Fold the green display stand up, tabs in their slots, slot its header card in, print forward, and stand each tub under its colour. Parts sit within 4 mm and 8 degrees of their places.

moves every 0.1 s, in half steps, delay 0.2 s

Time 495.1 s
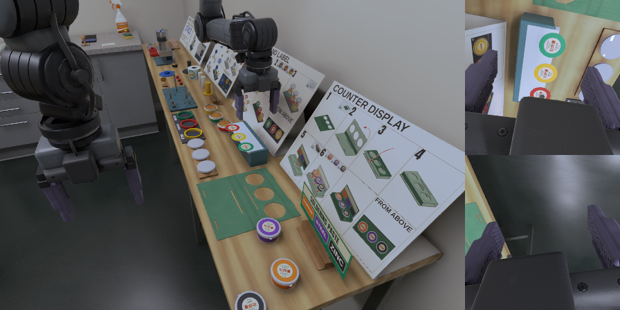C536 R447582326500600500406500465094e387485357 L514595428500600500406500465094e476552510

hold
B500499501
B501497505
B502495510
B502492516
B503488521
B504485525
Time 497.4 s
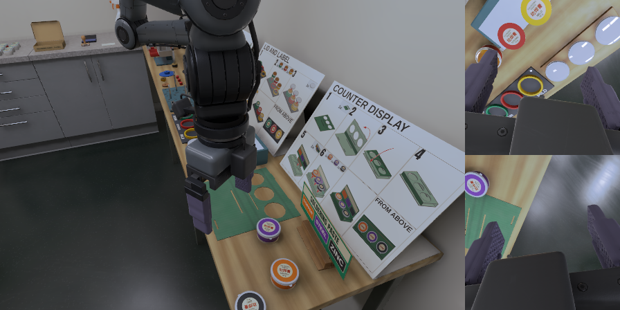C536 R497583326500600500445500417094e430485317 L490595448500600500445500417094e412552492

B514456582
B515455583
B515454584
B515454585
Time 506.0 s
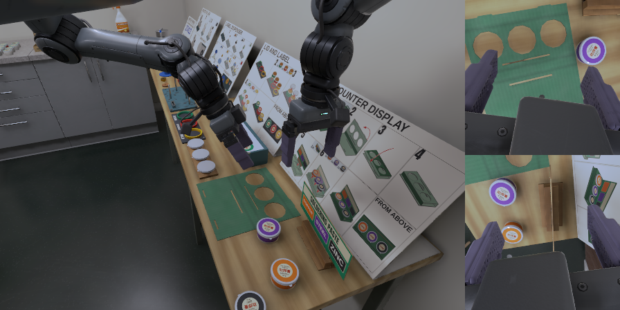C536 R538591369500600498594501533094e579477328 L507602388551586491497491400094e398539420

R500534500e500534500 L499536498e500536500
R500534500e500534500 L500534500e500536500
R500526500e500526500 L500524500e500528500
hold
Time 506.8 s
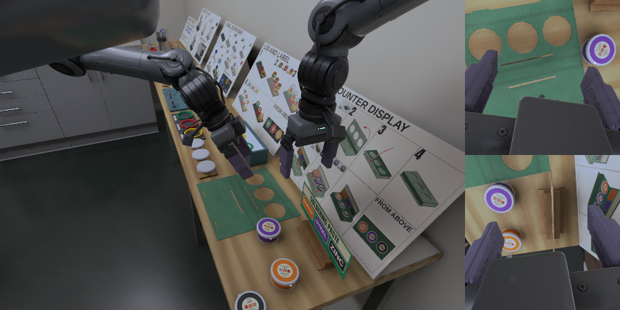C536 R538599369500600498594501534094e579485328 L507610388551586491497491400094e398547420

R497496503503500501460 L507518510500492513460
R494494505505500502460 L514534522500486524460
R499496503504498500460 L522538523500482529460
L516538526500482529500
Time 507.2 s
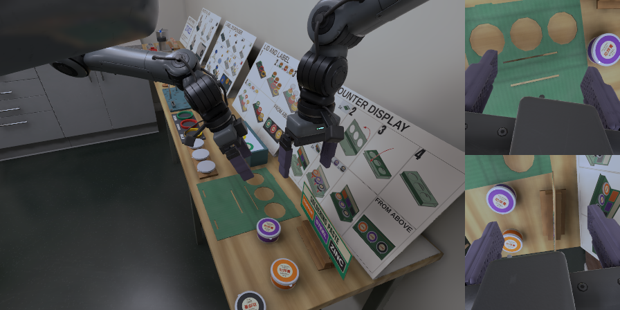C536 R537598370499600500594501534093e579485327 L508614390544590493504491400094e404548418

R500500500500500500466 L516538526500482529460
L515538524501482530472
L517536523502482530500
L517536523502482528500
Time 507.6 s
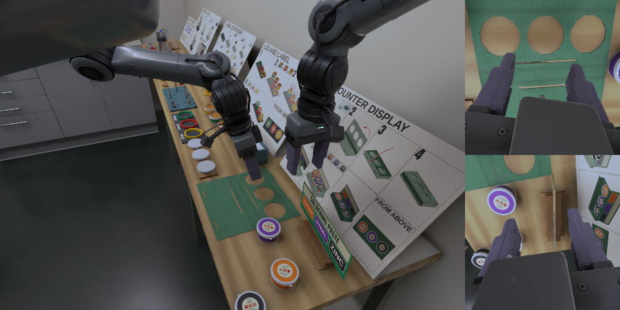C536 R537598370500600500594500534044e579485327 L512623396523597498519493402045e421548413

L515536524500482529500
L513532523499484527500
L508518512500490515500
L500508504
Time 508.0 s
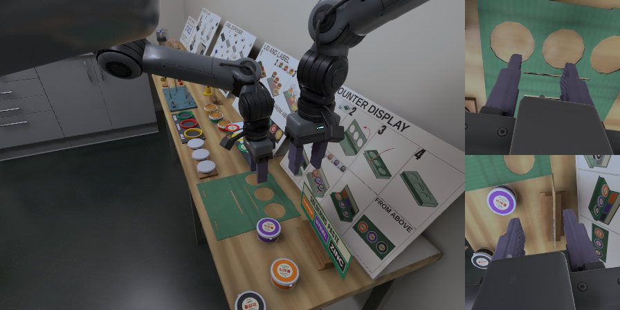C536 R537598370500600500594500534045e579485327 L516630401502600499533499406045e440543406

L496504502501500502500
hold
hold
L500532500
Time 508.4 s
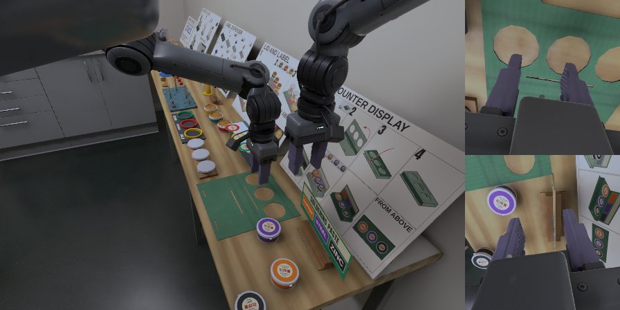C536 R537598370500600500594500534045e579485327 L516631401500600500534500406045e443542405

L500562500
L499552498
L500526500
L501510502
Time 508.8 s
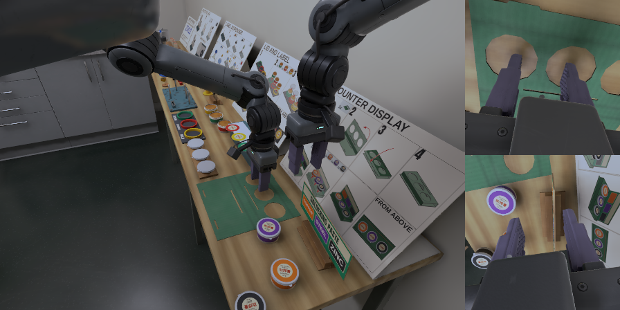C536 R537598370500600500594500534045e579485327 L516640401499600500534500406045e445542402

L501508502500498500470
hold
hold
hold
hold
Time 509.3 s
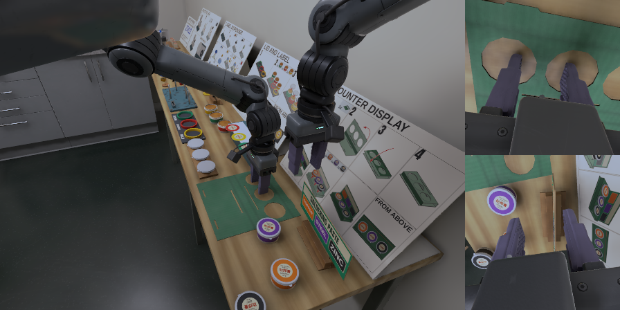C536 R537598370500600500594500534045e579485327 L516641401499600500534500406044e445541402

hold
L498508501500500500500
hold
L496506502500500500496
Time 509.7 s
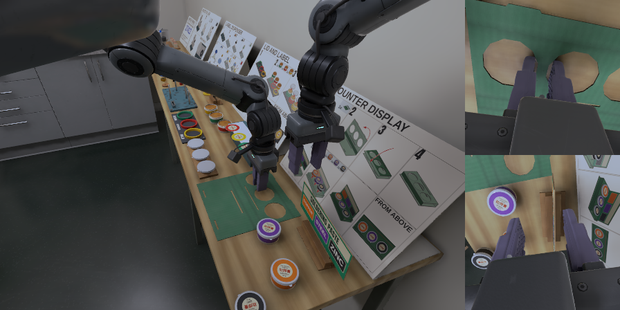C536 R537598370500600500594500534045e579485327 L516641401500600500534500406018e445541402

L496500502499500498500
L493492503501500497500
L492486506502500495500
L494484505503500492500
L495484504504500489500
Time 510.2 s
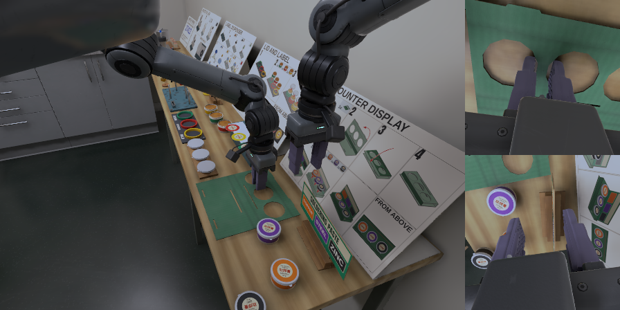C536 R537598370500600500594500534045e579485327 L515639402502600501534500406018e441543404

L494482501505500487500
L494478501505500487500e454510525
R496500502498500501500 L496474500506500484500e455506527
R489500514496500511500 L497472499505500482500
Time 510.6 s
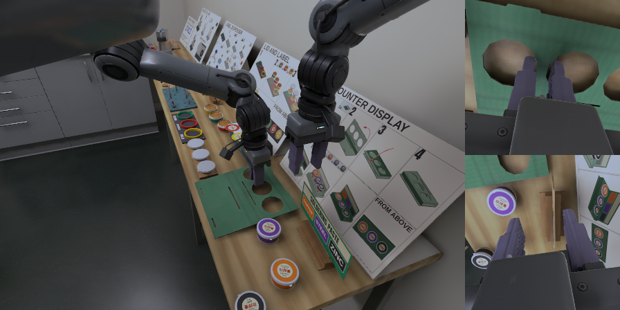C536 R537598370499600500594500534045e579485327 L514635402511599505534500406018e432546409

R479502527493500523500 L495474498505500482500
R477500532489500529500 L492472497507500481500
R476498533489500529500 L492472497507500481500
R474498534490500526500 L492472497507500481500
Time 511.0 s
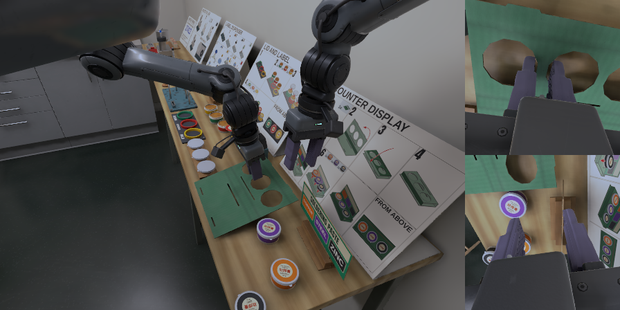C536 R534598374485599495593516534045e578486329 L513628402525596509534500406017e421548414

R475500531490500526500 L492472497507500481500
R476498533489500529500 L489472496507500481500
R477498532489500529500 L488474497507500481500
R476496533490500526500 L488474497507500481500
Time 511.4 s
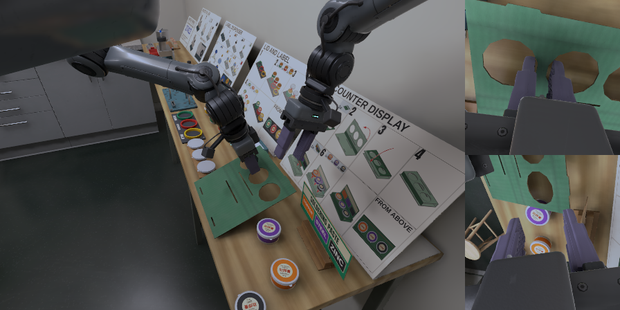C536 R528598382465593487587538532045e576489335 L511622401538591514535500406017e410547419

R476498533490500526500e476514539 L488474497507500481500
R477498532491500528500 L487474495507500481500
R477496532489500529500 L486474493507500481500
R477496532488500527500 L483476492507500481500
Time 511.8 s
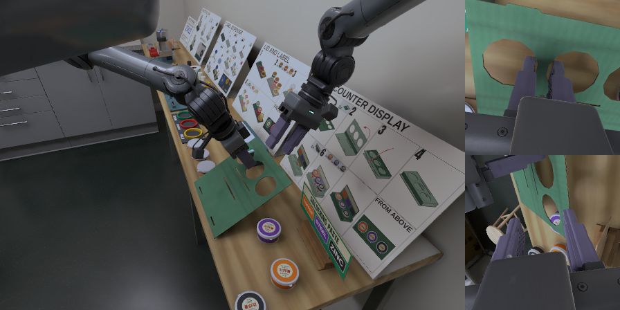C536 R523597389446582480577558528045e571493343 L508616400550584519535500406017e402543425

R477496532491500524500 L482478495507500481500
R487496519494500516500 L484478494507502481500
L486480493506500484500e496478520
L492488497504500489500
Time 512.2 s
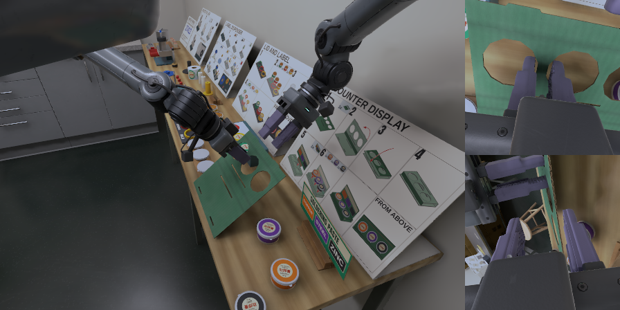C536 R518596395433569475565572524045e563498352 L504611399562575523534500406017e397539430

hold
hold
R500500500
R497502499
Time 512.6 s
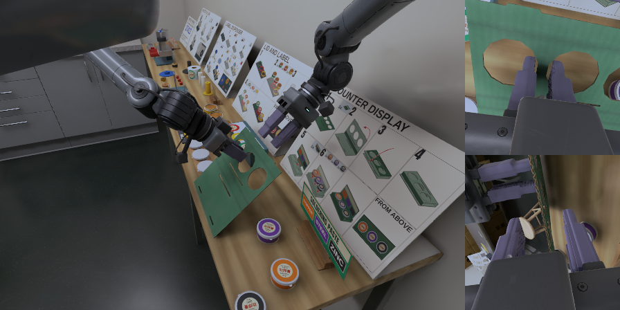C536 R519596395432569475565572524045e563498352 L503610398565572524534500406017e397537432

R489512496
R479524492501502502500
R474528490
R475526489
R484514494 L500500500
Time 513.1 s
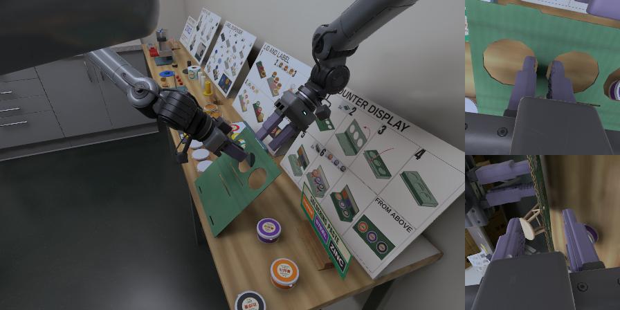C536 R515600394432569476565572523045e563501351 L503610398565572524534500406017e397537432

hold
hold
R502500499500500500460
R500502500498500501460
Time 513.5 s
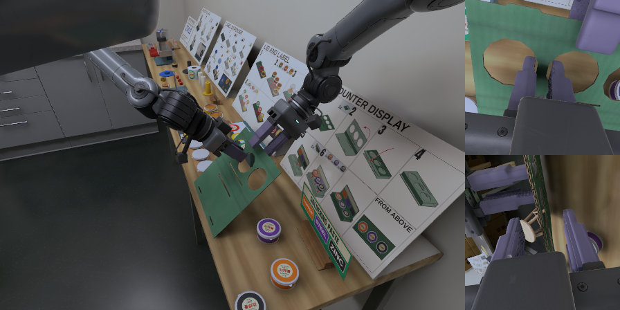C536 R513602393432569476565572523045e563503351 L503610398565572524534500406017e397537432

R500500500498500501460
R500500500500500500500
R502500499502500499468
R500500500
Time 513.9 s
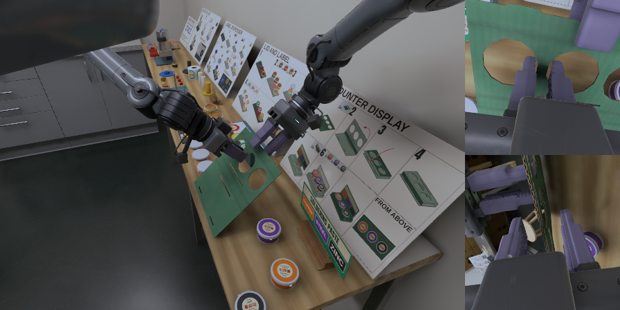C536 R513602393431568475564573523032e562503351 L503610398565572524534500406017e397537432

hold
hold
hold
hold
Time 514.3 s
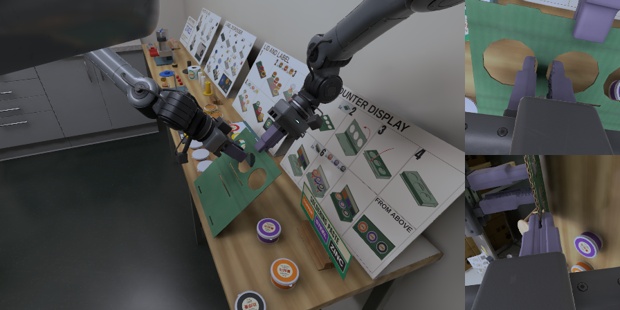C536 R513602393432569476565573524001e563503351 L503610398565572524534500406018e397537432

L500500500500498500514
hold
L500500500500500500500
hold
hold
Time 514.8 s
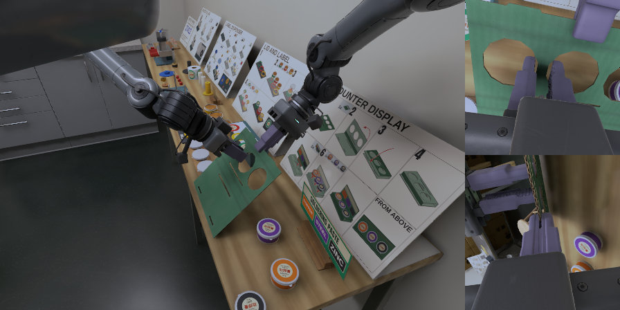C536 R513602393432569476565573524001e563503351 L503610398565572524535500406026e397537431

hold
R500502500499500498500 L497500497500500500538
R508512503504500485500 L478500486
R516522506509500472500 L460504474
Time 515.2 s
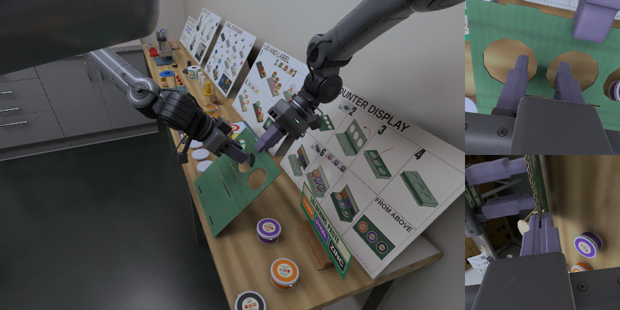C536 R513603393432569476565572523001e563503351 L503610398565572524534500406046e397537431

R516526506513500466500 L457520469
R516526506513500466500 L464538470501500497500
R516526506513500466500 L469546470e508518483
R516528506513500466500 L467548471e508518483
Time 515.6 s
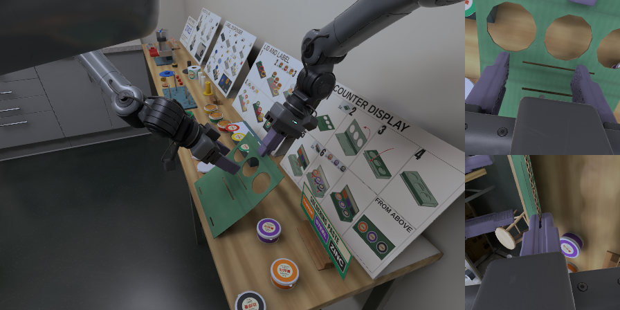C536 R516608394450585482580553529001e565501349 L494614392566572524534500406070e395539430

R513528505513500466500 L469546470
R512530503512500464500e490496516 L468546468
R512530503512500464500e485496520 L467546471
R511528506513500466500 L471544474502500499500e489526470
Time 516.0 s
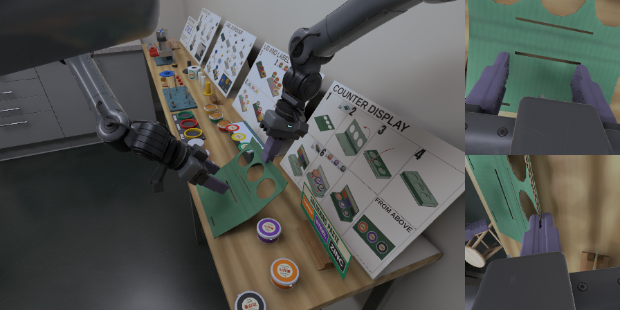C536 R519614395474596491590528532001e564500350 L487624386566571524534500406070e396544425

R511528504513500466500 L484526483e487518477
R510530502512500464500 L493508494
R509528505512500464500 L499500503500500500500
R508530503512500464500e464532523 L500504500
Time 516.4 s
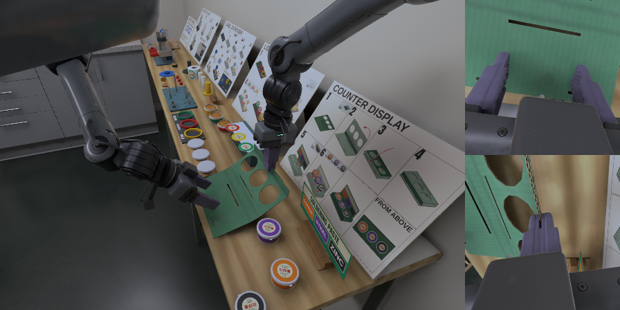C536 R522620396500600500594500534001e560502355 L483630382566571525534501406070e394547420

R507532501512500464500e462544517 L500524500e492510486
R507532501512500464500 L499542498
R505532502512500464500e447548520 L497540499
R503532503512500464500e445560510 L500526500
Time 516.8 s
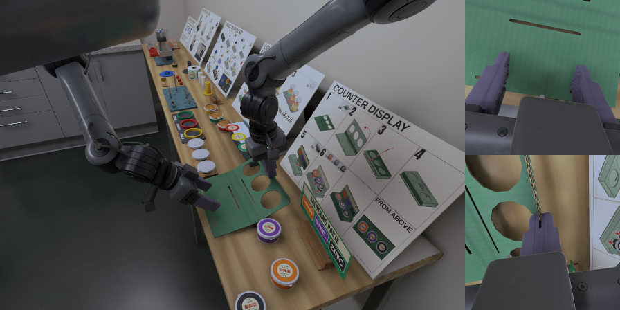C536 R523627397526596509591472532001e551510359 L483636382566571524534500406070e393549417

R503532501512500464500e438562508
R500526500512500468500 L500510500
R489488494507500481500
R474448490e492488512
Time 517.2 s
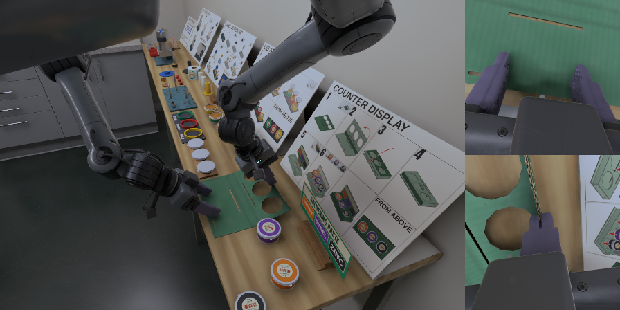C536 R524633397548586517581449529001e541520361 L483638382567570524534500406069e394550416

R455432483e491472524
R436434476e470462540
R421448472e442450555
R418462469e419444559
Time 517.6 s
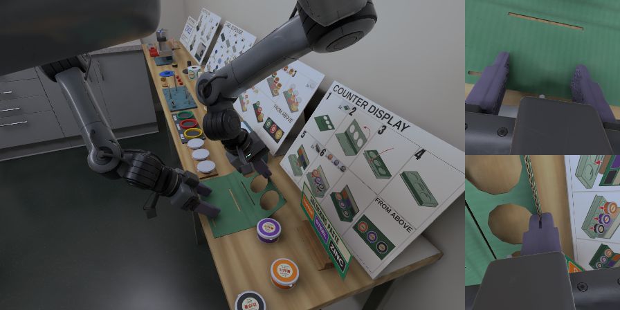C536 R517620395553582519578443527001e534517367 L483638382567571524534500406069e393550416

R428476473e420454547
R452488480e447468528
R506502499494500516500e532462503
R557514518488500532500e622464469
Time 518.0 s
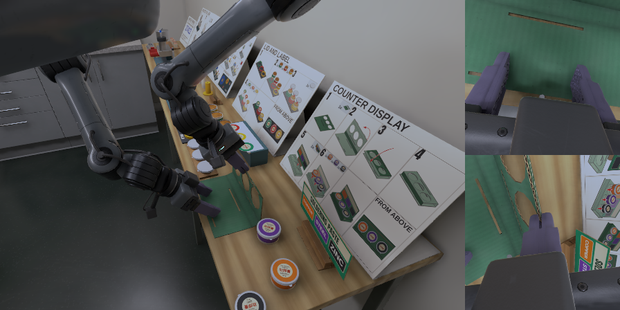C536 R503615390553583519578444528001e521509376 L483638382567570525535500406069e394550416

R583530528486500537500e662492431
R573542526486500537519e641518414
R546530514491500524500e580518439
hold
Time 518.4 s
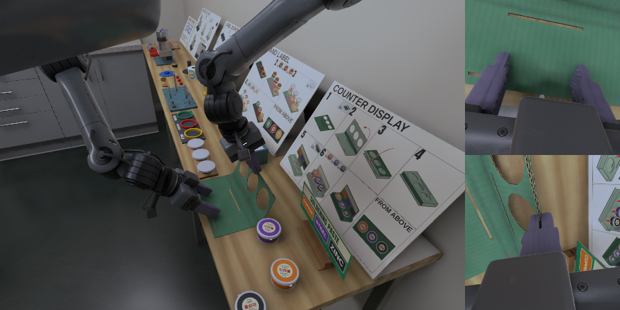C536 R517621395531594511589467532001e546506365 L483638382567570524534500406069e394550416

R499502498
hold
hold
R500500500499500503515
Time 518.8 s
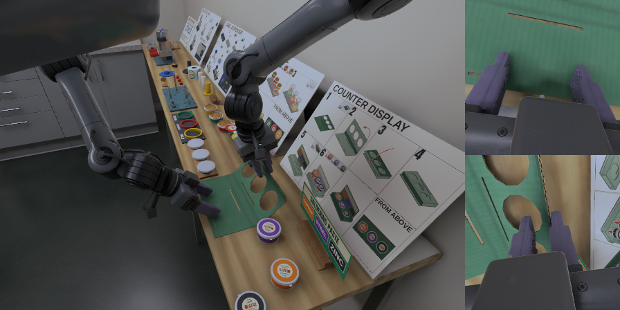C536 R518622395527596510590471533020e549507362 L483638382567570524534500406070e394550416

R502506499496500515500
R504510500490502526500
R504504500486500533500
R501496502489500534500
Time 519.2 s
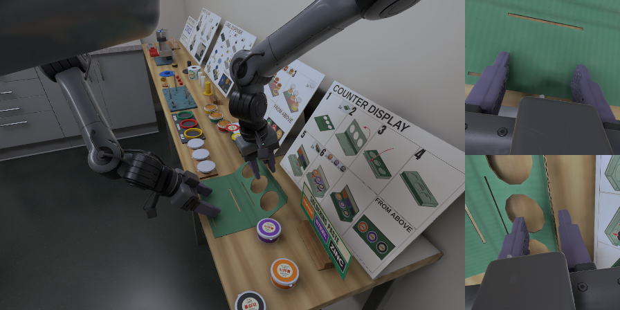C536 R519623395517598506593482533035e553506359 L483638382567570524534500406070e394550416

R503496501494500520500
R502498499499500507500
R497500499
hold
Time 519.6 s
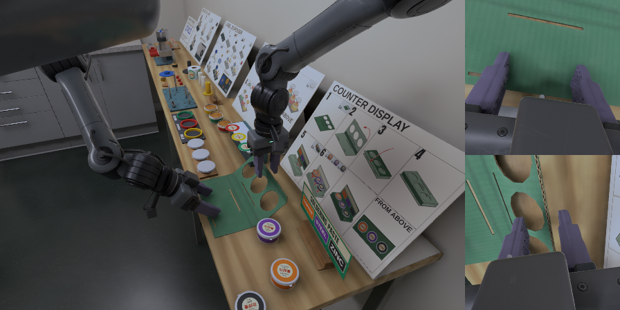C536 R519623395502600501594498534035e558505355 L483638382567570524534500406070e394550416

R500504500499500503500
R499516498494500511500
R498530496491500524500
R494538496491500528500
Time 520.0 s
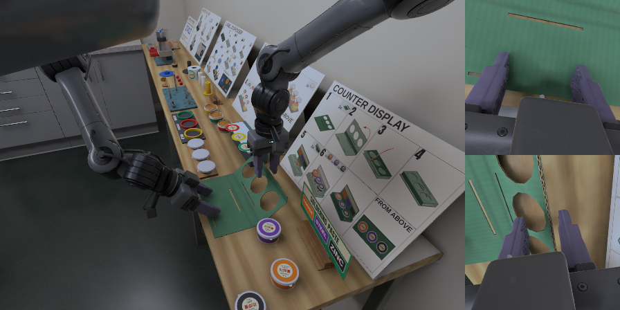C536 R519624395498600499594502534035e558506354 L483638382567570524534500406070e394550416

R486532493489500529500
R466500487488500532500e500508496
R450466481489500534500
R442456478489500534500
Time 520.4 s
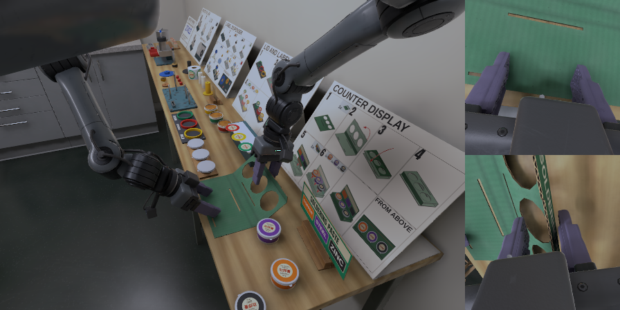C536 R515629394475596491591526532035e558511352 L483638382567570524534500406070e394550416

R441460476486500533500
R444468477487500534500
R444478479487500534500
R444486479487500534500
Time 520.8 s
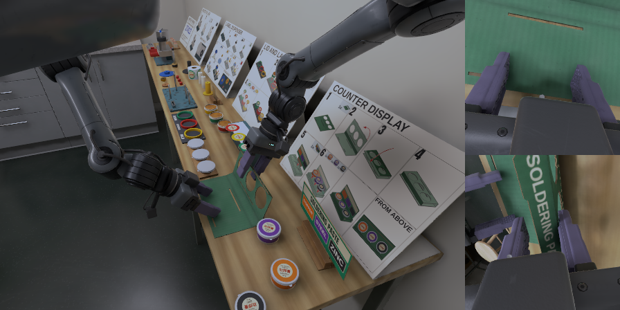C536 R503620389452586483581551529035e560511349 L483638382567570524534500406070e394550416

R440490479487500534494
R436498476487500534500
R439504477488500532493
R463504486494500520500
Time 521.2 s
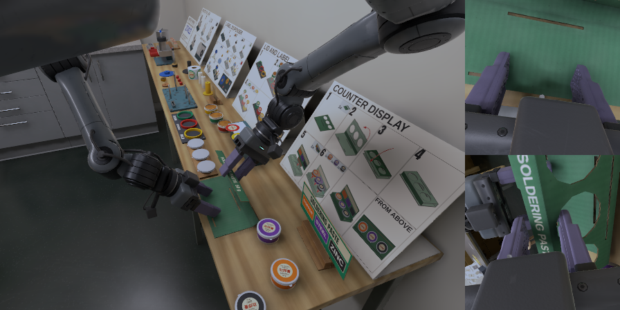C536 R492618385434571476567570523035e558516349 L483638382567570524534500406070e394550416

R487504495499500507492
R500504500
R502504499500500500496
R503502501
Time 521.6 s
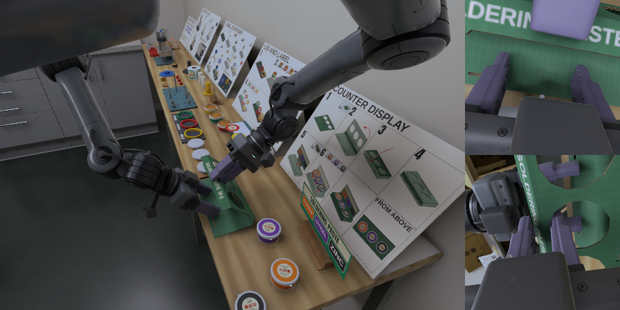C536 R485619383425561474558579520021e554521349 L483637382567570524534500406070e394550416

R503504501499500498493
R503504501
R503504501500500500495
R503504501
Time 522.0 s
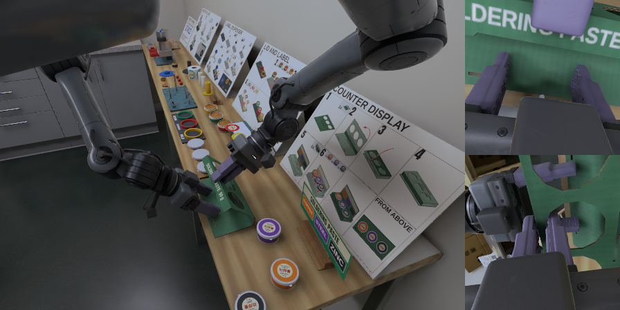C536 R486620383426562474558579520013e553522349 L483637382567570524534500406070e394550416

R503506501501500497500
R497510499504500489500
R492512497508500483496e510490498
R492512497508500479500
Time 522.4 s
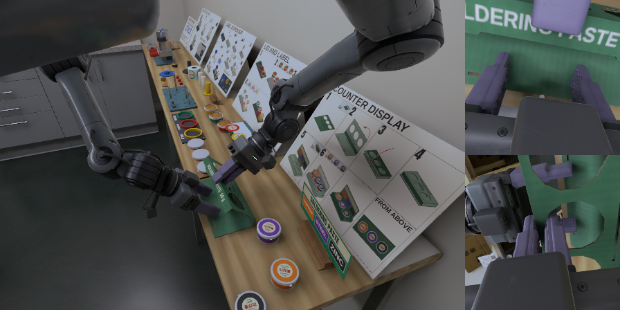C536 R486622383428564474560577521011e553522349 L483638382567570524534500406070e394550416

R492512497509500481500
R495508498506500489500
R497502499
hold
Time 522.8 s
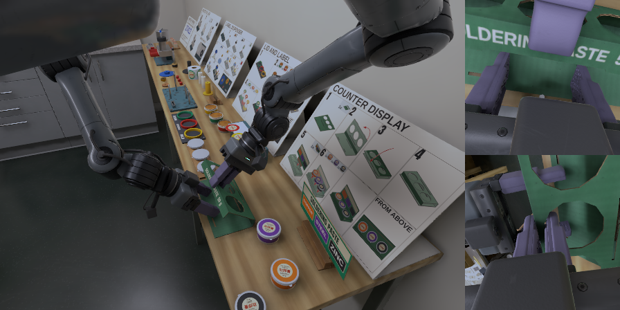C536 R484624383437574478570567524011e555520349 L483638382567570524534500406070e394550416

hold
L485498500494502507460
L475488503487504510460
L475488512481506515460
L482494515476508520500
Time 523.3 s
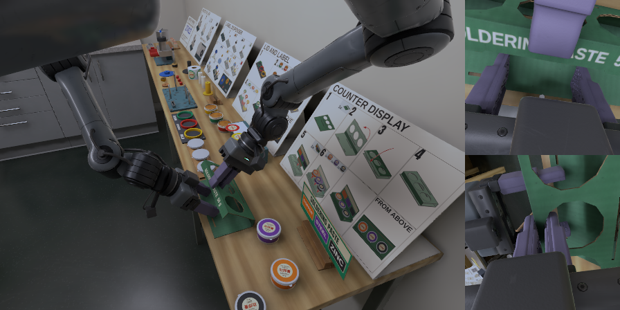C536 R484624383436574478570567524011e555520349 L481637382565573521533498406070e391548419

L484496518472508521500
L480498518472508521460e487460539
L480498518472508521460
L482496519473508523469
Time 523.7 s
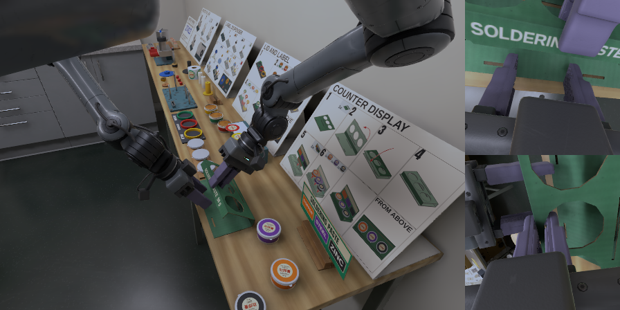C536 R484624383436574478570567524011e555520349 L477636385555584504529486405038e385539428

L480496518473508523500
L480498518471508524500
L480498518471508524500
L481494517472508521500
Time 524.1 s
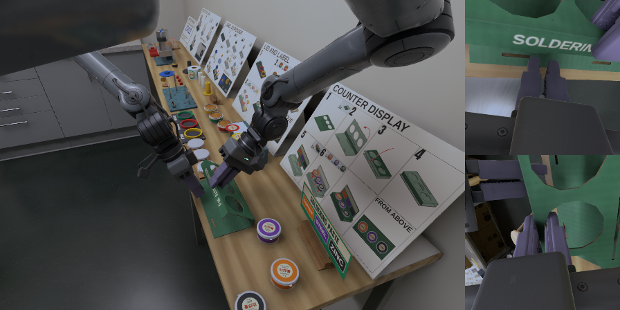C536 R484624383436574478570567524011e555520349 L472635389540590484527472408000e387534433

L480494518472508521500
L484496518474508521500
L497500517481506517500
L508506514488502512500
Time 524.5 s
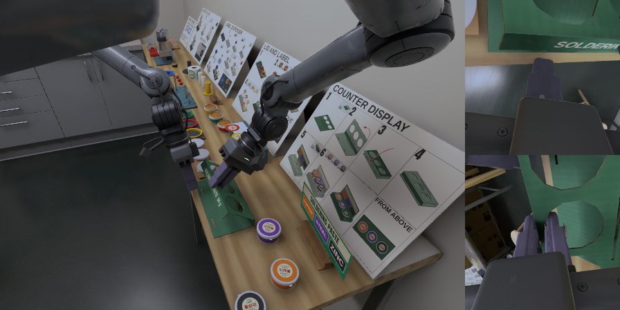C536 R484624383436574478570567524011e555520349 L468634393525591466528459413000e391531436

L510506508494502505500
hold
hold
L500500500
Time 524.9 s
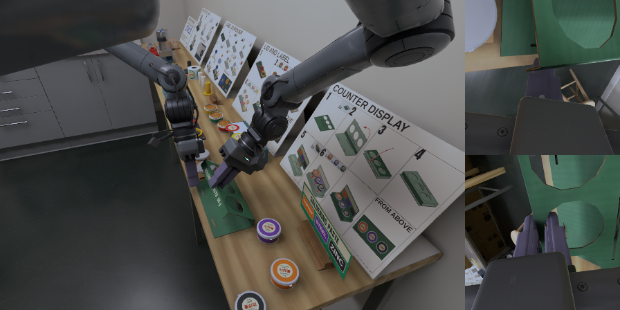C536 R484624383436574478570567524011e555520349 L469635396516588456529453417000e398531437

L500502500
L500512500
L497524499e509504496
L497524499
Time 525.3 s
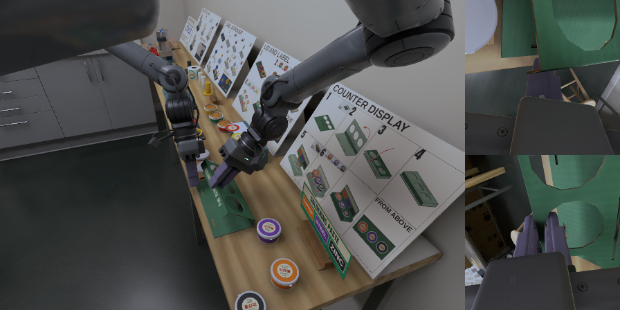C536 R484624383436574478570567524011e555520349 L469636396515588456529453417000e398531436

R497502499501500497500 L500518500
R492510497503500488500 L499512498
R487516495508500479500
R484520494510500474500
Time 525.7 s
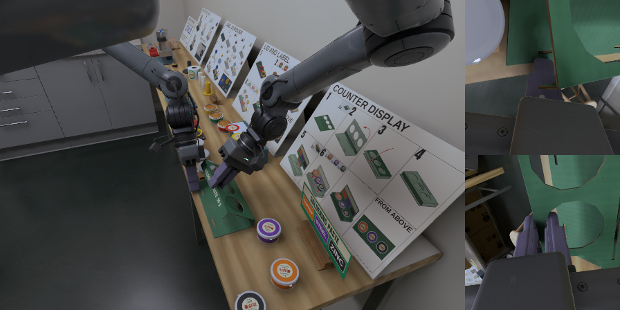C536 R484625383440577479573564525011e555520349 L469639396516588456529453417000e400532436

R484524494512500468500
R487526495511500466500
R489526496511500466500
R495526498512500468500
